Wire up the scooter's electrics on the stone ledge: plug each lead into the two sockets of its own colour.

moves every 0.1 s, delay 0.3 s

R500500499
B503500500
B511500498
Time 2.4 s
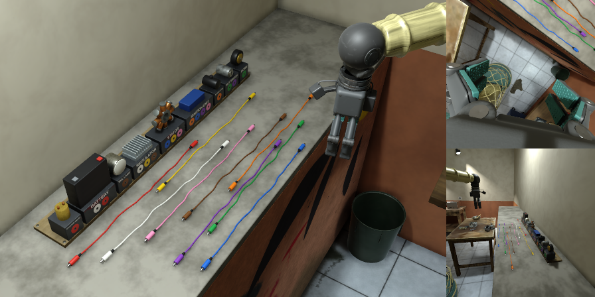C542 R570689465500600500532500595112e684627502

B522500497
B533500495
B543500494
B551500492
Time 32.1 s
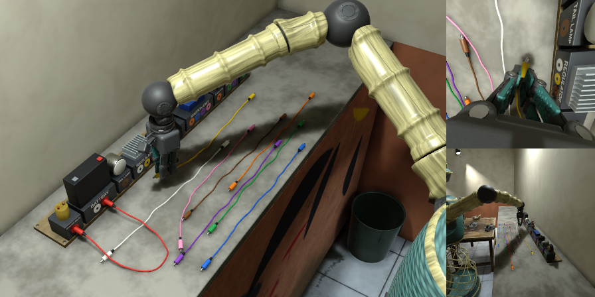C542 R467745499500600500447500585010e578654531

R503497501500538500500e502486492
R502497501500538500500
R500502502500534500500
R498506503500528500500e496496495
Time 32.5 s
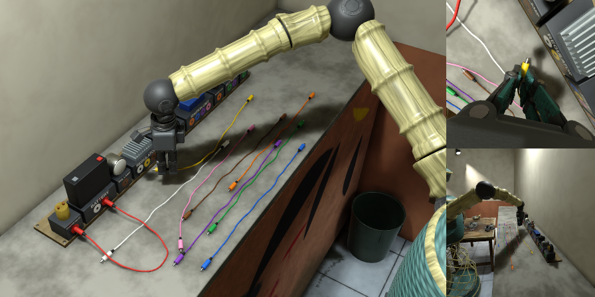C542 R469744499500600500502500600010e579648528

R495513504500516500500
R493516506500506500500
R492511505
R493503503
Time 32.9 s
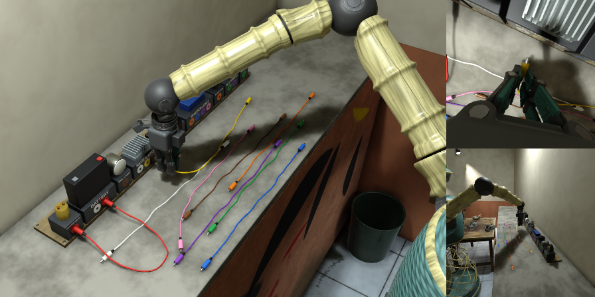C542 R469744500500600501551500586010e578644525

hold
R500500500
hold
hold
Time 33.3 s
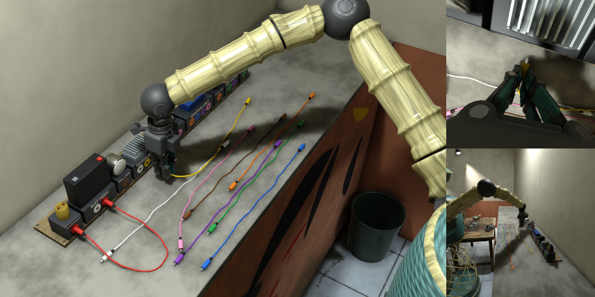C542 R465749502500600500555500583010e575646524

hold
hold
R496499502
R492500505500500501500
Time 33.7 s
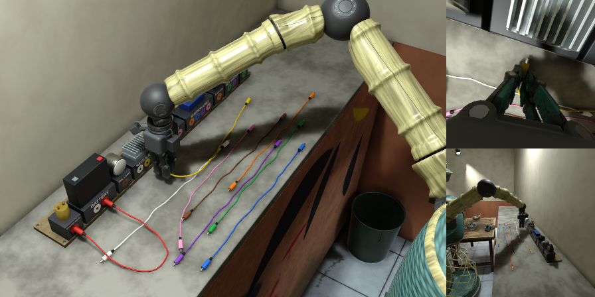C542 R466749503500600501555500584010e575646524

R491500505
R492500504
R492499504
R492499504
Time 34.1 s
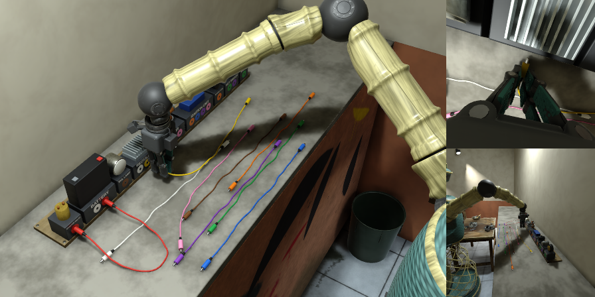C542 R463749504499600500555500584010e574647524

R492499504
R490499505e495506501
R489500506
R489500506
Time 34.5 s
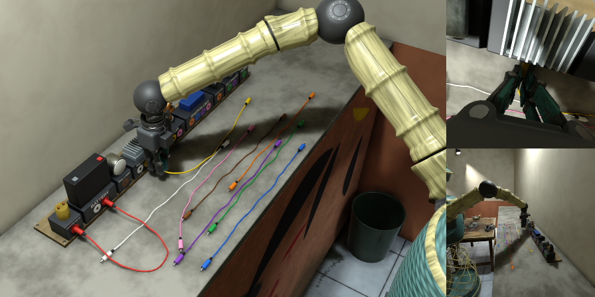C542 R461749506500600500555500583010e572648523

R489500506
hold
hold
R495500502
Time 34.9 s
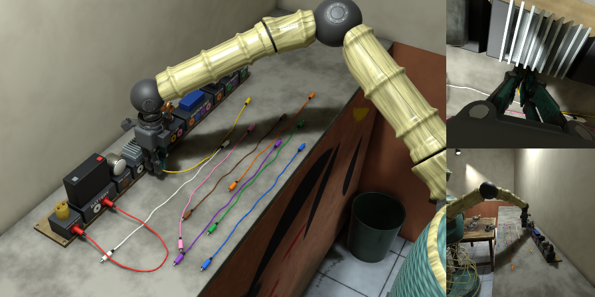C542 R460749507501600500555500583010e570650523

R500500499501500502510
R501500499
hold
hold
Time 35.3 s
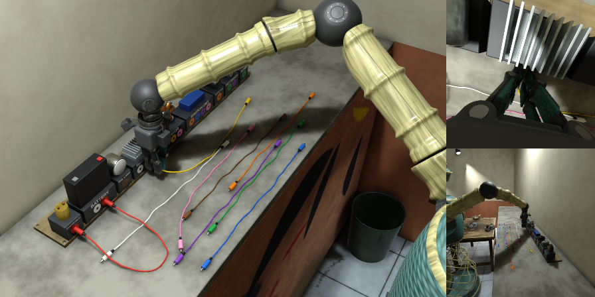C542 R460749507501600500555500583011e570649523

R501497499
R503490498
R507481496500502501513
R519479498500510501500e521485503
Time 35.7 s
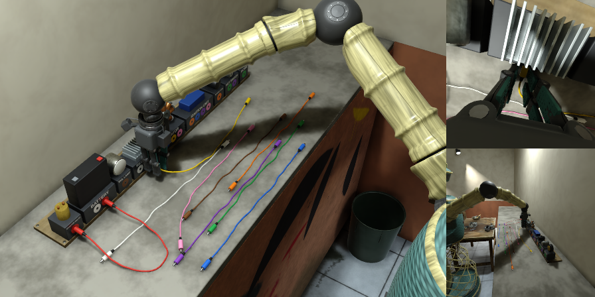C542 R460749506500600500555500584020e571649523

R530483503500520500500e528483506
R533491511500529499500e529483506
R531497519500536499500e527484504
R529501522499538499500
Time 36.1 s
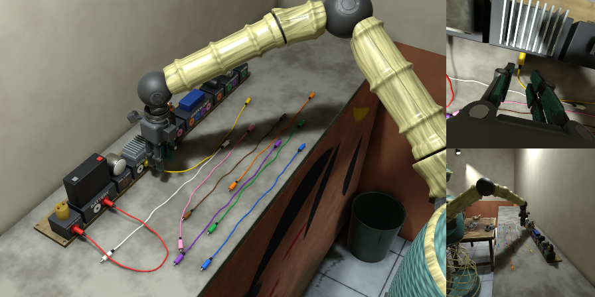C542 R466742506499600501564500577033e576644524

R530500522499538500500
R530499522500538500500e525485501
R530499521500538499500e523487500
R528501521500537499500e522486498
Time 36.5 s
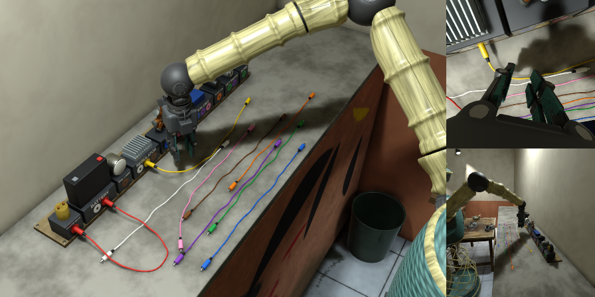C542 R479741514500600500594500535033e588637526

R528501522500537500500e522485497
R529502521500536500500e521486497
R529505521500532500500e518489497
R522511516500522499500e512495499
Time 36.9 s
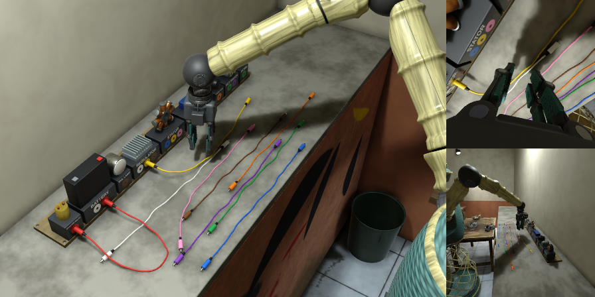C542 R493741524499600500596501472033e601629525

R514514511500511499500
R507512506
R504507503500501500500
R502503500
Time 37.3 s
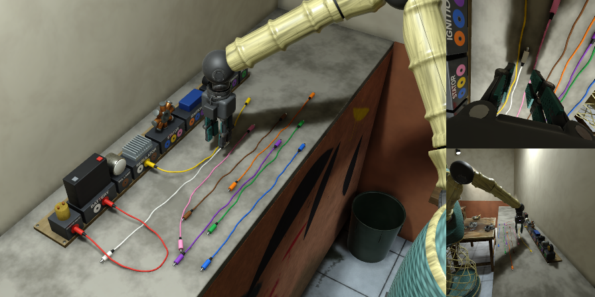C542 R503746532500600500581500441033e607627525

hold
hold
hold
R500499500501500500487
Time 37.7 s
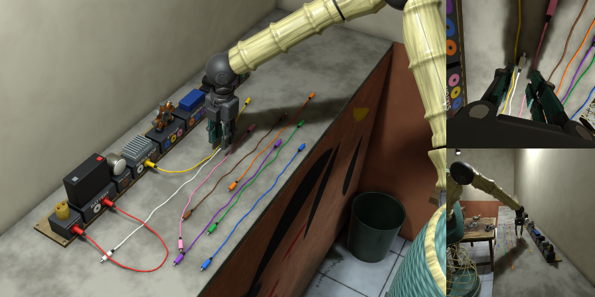C542 R505748532500600500580500440033e608628526

hold
R500499499500500500500
R500500499
R499505501
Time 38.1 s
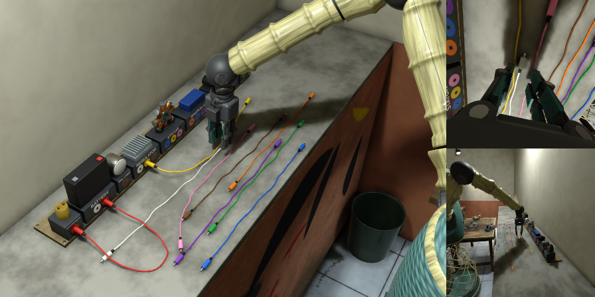C542 R505748533500600500580500440027e607627525

R498514503
R497518503e491509505
R498517501e493508505
R500511500500501500500e496504502
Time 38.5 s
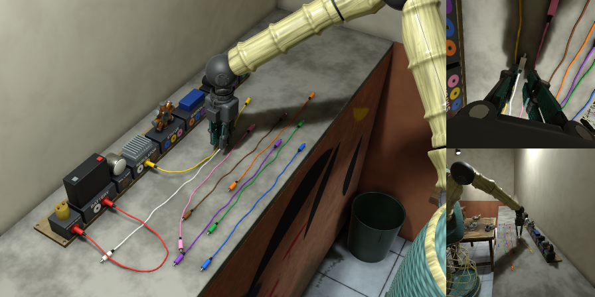C542 R504749533500600500580500440020e607628526

R501504499
hold
hold
R500501500500500500480
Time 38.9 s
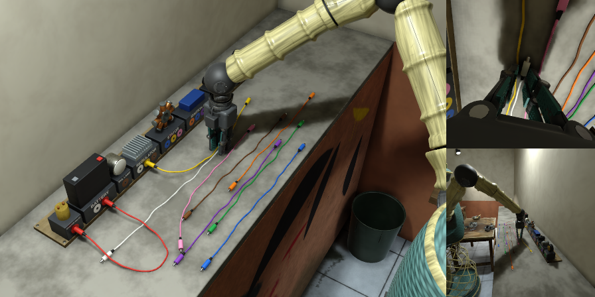C542 R504755534500600500579500439020e604630527

hold
hold
hold
hold
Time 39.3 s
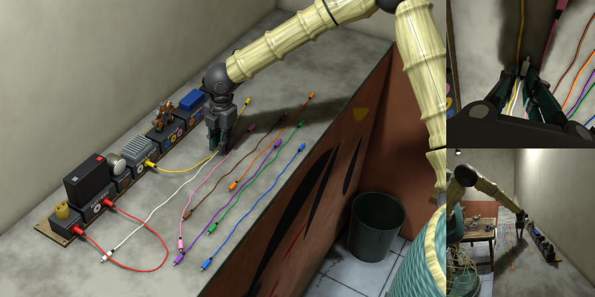C542 R504755534500600500579500439017e604630527

hold
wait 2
R501489500500499500500
R503478503500498500500
R513473518500492500500e527500509
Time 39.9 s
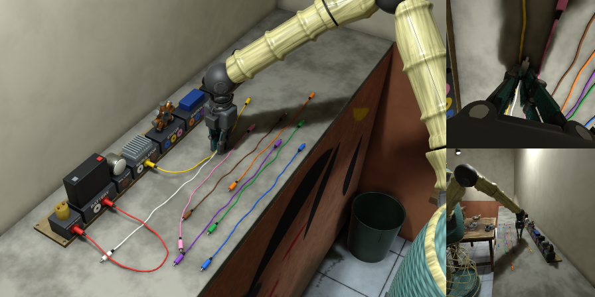C542 R504755534500600500579500439010e604630527

R524477535500485500500e539510519
R531485548500480500500e544517524
R534492553500478499500e544522524
R534494553500477499500e542524522
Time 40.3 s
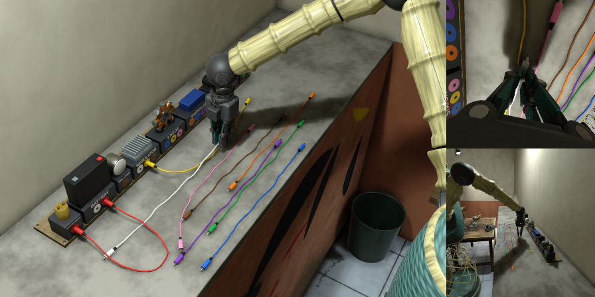C542 R507747539500600500584500446010e615631530

R534493552501477499500e539524519
R531492547501476500500e534521515
R523491537501474500500e525518511
R498489503501474499500e503506504
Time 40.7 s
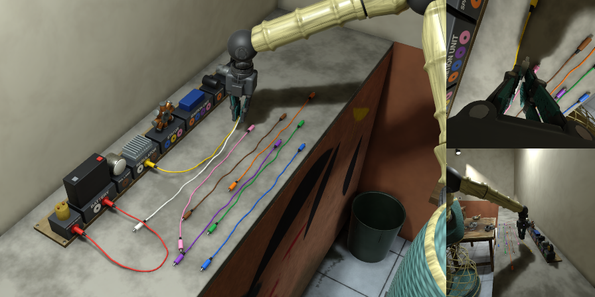C542 R520744559500600499596500473010e629638538

R473485468502476499500e480493496
R460484448502476499500e469486491
R458484443501476500500e468488490
R459484443500477500500e469491491
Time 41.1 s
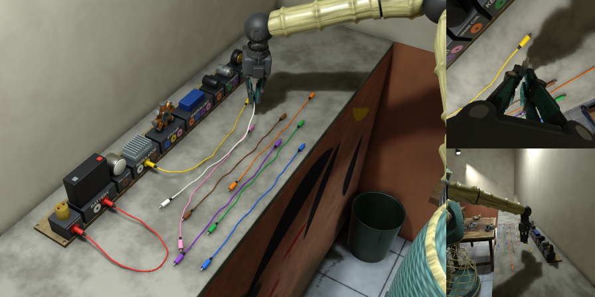C542 R527739571499600499599501514010e636644542

R459487444500478500500e469494492
R459493446500480501500e467496492
R460500450499483501500e465498491
R463507454499486501500e461499490
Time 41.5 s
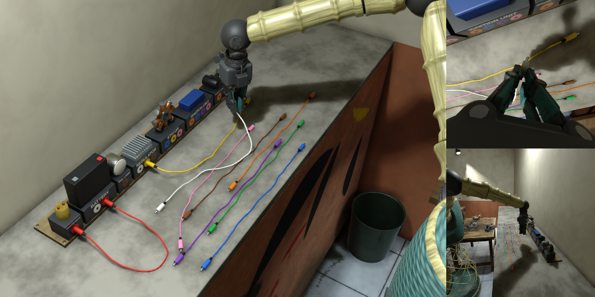C542 R512734552500600501590499544010e625639538

R464513457499488501500e458499487
R462513454499490501500e457500485
R460511449499490501500e456501482
R461511447500490501500e455502480
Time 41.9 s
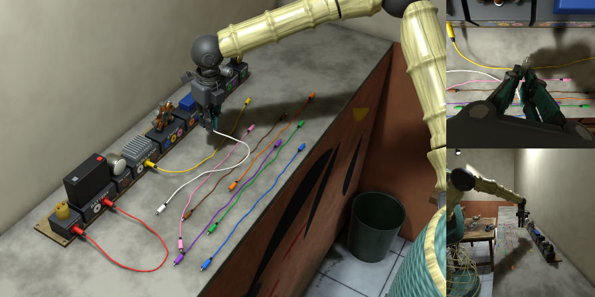C542 R494732528500600502575499566010e608636533

R462512450500490501500e456504479
R466515460500491501500e459508481
R470519470499493501500e465511485
R478519484499496501500e475512492
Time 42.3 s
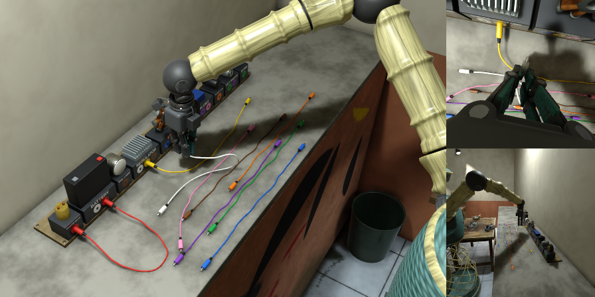C542 R477738507500600501563499577010e588636525

R487516498e485511498
R493510505e493508501
R495505505e495505501
R496501502e497502500
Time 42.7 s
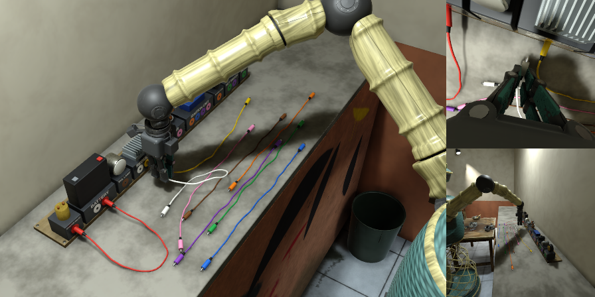C542 R464746494500600501555500584010e573640518

R498499500e499500500
hold
hold
hold
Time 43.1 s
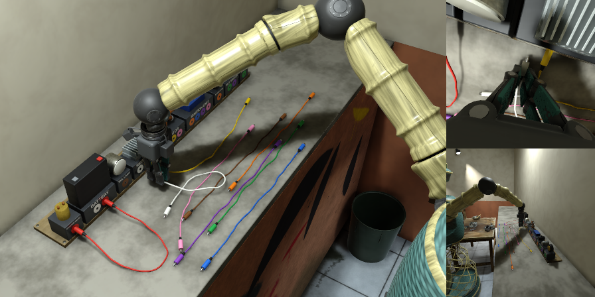C542 R462749496499600500555500584010e570642518

hold
hold
hold
hold
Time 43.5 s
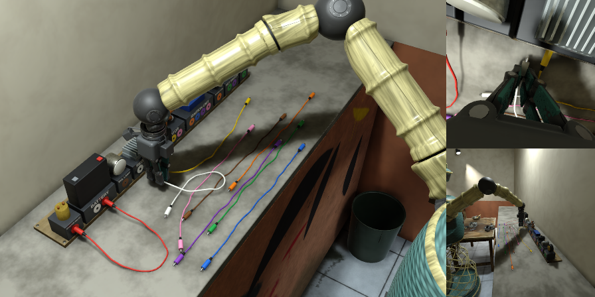C542 R462748496499600500555500584010e570642518

hold
hold
hold
hold
